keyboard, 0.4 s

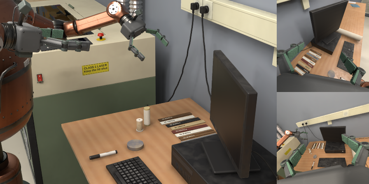R -185 314 1067, 76 25 60, 61 2 -79, 138. L 62 542 1629, 64 58 -51, -72 21 -66, 138. Camera 994, -1 41 91, 100 3 0

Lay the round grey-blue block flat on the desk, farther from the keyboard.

R> r1 L> f1
